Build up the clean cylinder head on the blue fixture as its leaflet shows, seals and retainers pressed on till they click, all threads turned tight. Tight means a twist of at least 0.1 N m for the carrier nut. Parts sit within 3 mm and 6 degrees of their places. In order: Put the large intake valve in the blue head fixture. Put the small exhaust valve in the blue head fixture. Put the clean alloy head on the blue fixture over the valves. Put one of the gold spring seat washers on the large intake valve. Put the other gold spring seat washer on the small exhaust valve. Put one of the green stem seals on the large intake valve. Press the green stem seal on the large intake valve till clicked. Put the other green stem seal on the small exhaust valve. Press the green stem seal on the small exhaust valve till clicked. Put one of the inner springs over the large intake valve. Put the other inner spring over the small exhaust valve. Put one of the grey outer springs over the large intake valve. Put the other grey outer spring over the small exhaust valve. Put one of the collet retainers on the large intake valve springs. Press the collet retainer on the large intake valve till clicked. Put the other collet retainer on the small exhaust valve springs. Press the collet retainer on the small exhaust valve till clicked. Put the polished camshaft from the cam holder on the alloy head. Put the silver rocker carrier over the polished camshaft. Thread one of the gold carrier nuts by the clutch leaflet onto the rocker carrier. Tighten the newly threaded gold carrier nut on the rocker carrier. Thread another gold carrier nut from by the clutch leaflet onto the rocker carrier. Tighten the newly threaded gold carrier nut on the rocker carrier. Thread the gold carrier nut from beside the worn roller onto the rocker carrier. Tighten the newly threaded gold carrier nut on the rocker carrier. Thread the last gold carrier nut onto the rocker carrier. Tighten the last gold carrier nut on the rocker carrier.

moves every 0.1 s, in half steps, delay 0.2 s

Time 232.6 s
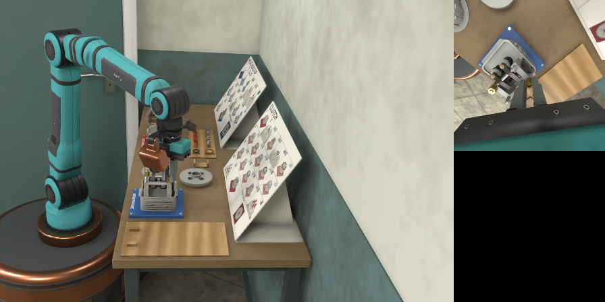C526 R468668541500600499580499441013

R498498503501638498500
R498498504501640498500
R499498504502640499500
R498498504502632498500
R499498504502596498500
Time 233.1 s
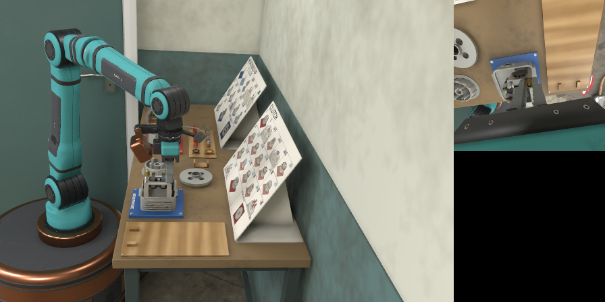C526 R468668541500600499496499400013

hold
hold
R498498504502506499500
hold
hold
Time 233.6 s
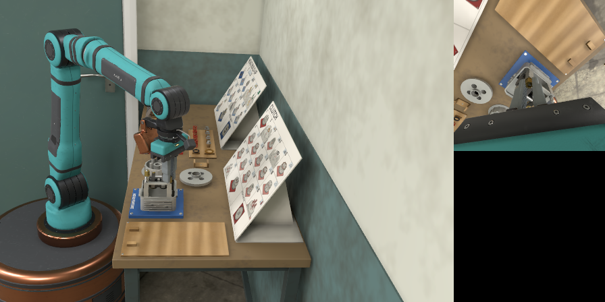C526 R468668541500600500447500415013

hold
R498496501500500500500
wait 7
R498498501500500500510
R498498501500500500509
hold
hold
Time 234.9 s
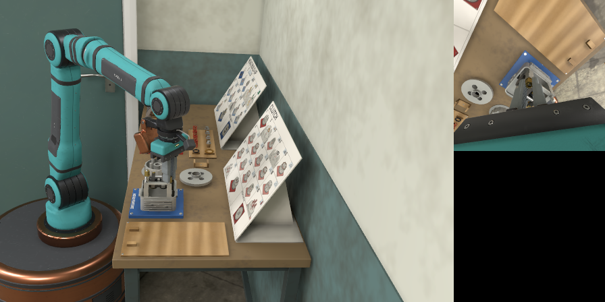C526 R468668541500600500447500415023

R497496502500490500500
R497496502500452500500
R498496504500410500500
R497496504500376500500
R499498503500360500500
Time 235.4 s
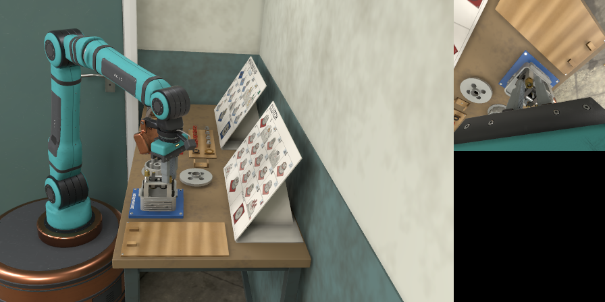C526 R468668541500600500458500409022

R498498502500354498500
R498498502500352498500
R498496501500352500500
R497496501498352499500
R497496500498352499500
